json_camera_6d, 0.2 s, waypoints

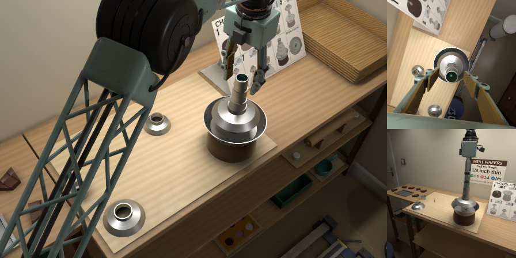R 142 -146 1272, -3 64 77, 79 49 -37, 82. Base. Camera 1187, 4 -64 -77
{"arm": {"position": [0.142, -0.146, 1.272], "rotation": [0.618, -0.593, 0.517, 0.786, 0.493, -0.374], "gripper": 0.082}, "base": [0.000, 0.000, 0.000]}

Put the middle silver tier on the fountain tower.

{"arm": {"position": [0.102, -0.141, 1.222], "rotation": [0.617, -0.586, 0.525, 0.786, 0.492, -0.375], "gripper": 0.079}, "base": [0.000, 0.000, 0.000]}
